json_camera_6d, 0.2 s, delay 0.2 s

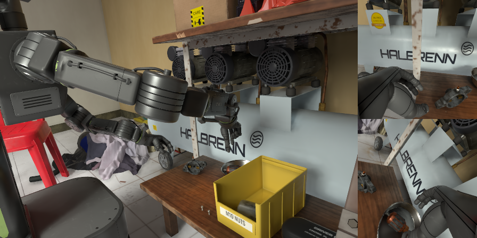R 182 95 858, 17 96 24, 30 -28 91, 54, tips 13 6 105, 20 73 105, 6 72 105, -8 34 55, -18 33 50. L -44 138 994, 68 73 -7, -40 29 -87, 24, tips 13 -21 105, 20 -58 106, 5 -57 106, -9 -34 55, -18 -33 49. Camera 727, -11 -96 -26
{"right": {"position": [0.182, 0.095, 0.858], "rotation": [-0.939, 0.087, 0.333, 0.298, -0.282, 0.912], "gripper": 0.054, "thumb": [0.013, 0.006, 0.105], "index": [0.020, 0.073, 0.105], "middle": [0.006, 0.072, 0.105], "ring": [-0.008, 0.034, 0.055], "little": [-0.018, 0.033, 0.050]}, "left": {"position": [-0.044, 0.138, 0.994], "rotation": [0.620, -0.614, -0.488, -0.398, 0.289, -0.871], "gripper": 0.024, "thumb": [0.013, -0.021, 0.105], "index": [0.020, -0.058, 0.106], "middle": [0.005, -0.057, 0.106], "ring": [-0.009, -0.034, 0.055], "little": [-0.018, -0.033, 0.049]}}

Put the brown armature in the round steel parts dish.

{"right": {"position": [0.160, 0.074, 0.837], "rotation": [-0.941, 0.082, 0.329, 0.295, -0.280, 0.913], "gripper": 0.054, "thumb": [0.013, 0.006, 0.105], "index": [0.020, 0.073, 0.105], "middle": [0.006, 0.072, 0.105], "ring": [-0.008, 0.034, 0.055], "little": [-0.017, 0.033, 0.050]}, "left": {"position": [-0.065, 0.118, 0.992], "rotation": [0.622, -0.615, -0.484, -0.399, 0.282, -0.872], "gripper": 0.024, "thumb": [0.013, -0.021, 0.105], "index": [0.021, -0.057, 0.106], "middle": [0.005, -0.057, 0.106], "ring": [-0.009, -0.034, 0.055], "little": [-0.018, -0.033, 0.049]}}
